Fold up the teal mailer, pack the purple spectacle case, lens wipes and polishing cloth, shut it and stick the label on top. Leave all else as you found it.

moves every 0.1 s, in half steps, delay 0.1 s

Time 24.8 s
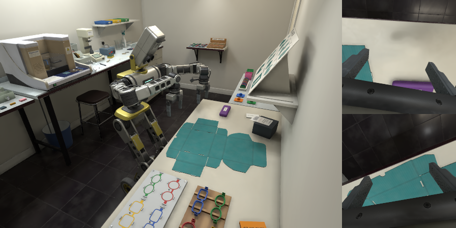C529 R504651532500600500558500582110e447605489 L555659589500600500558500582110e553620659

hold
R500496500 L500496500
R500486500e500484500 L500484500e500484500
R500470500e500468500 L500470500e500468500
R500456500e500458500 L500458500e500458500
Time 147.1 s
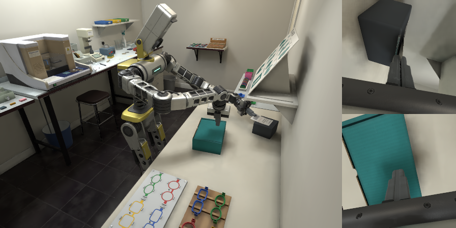C529 R563651493509597524594500465000e491596454 L631660533540517410507401485000e547633616

L502444500
L500454500
L500470500
L500486500
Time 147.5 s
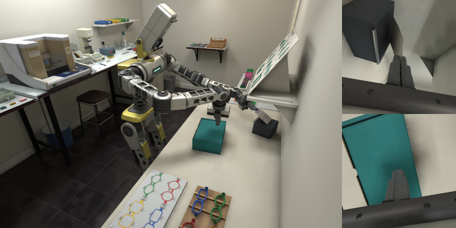C529 R563651493509597524594500465000e491596454 L631649533540517410507402484000e549630622

hold
hold
L463500504500496500500
L422498507500492500500
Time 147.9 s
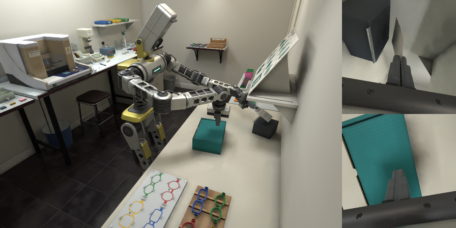C529 R563651493509597524594500465000e491596454 L631648533540517410507401484000e549629622

L401498508500490500500
L398494505498490498500
L392494504498490498500
L387496508498490500500e509430554
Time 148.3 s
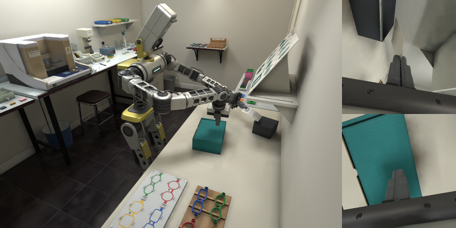C529 R563651493509597524594500465000e491596454 L609648535547517414507401485000e546621644

L385500511500488502500e500456538
L380502504502488502500
L381500496500488500500
L383502485500488498500
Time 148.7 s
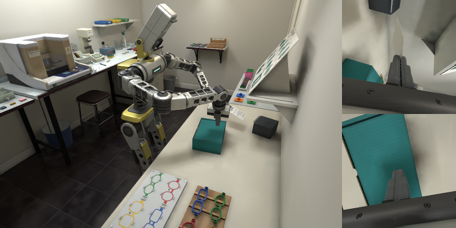C529 R563651493509597524594500465000e491596454 L584648537555517418510402486000e545616650

L385504471500486500500
L391506458500484500500e505560432
L400508445500484500500e501570407
L413508427500486500500e493574385
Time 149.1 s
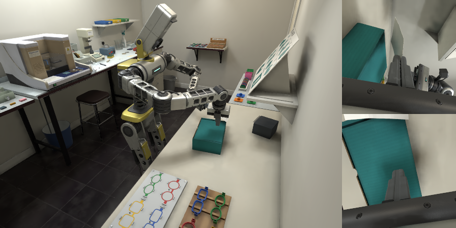C529 R563651493509597524594500465000e491596454 L560649530564517425511402487000e546629636

L430506411500488500500e483570371
L452504401500488500500e479554371
L469502404500490500500e477534383
L483500422e480518412
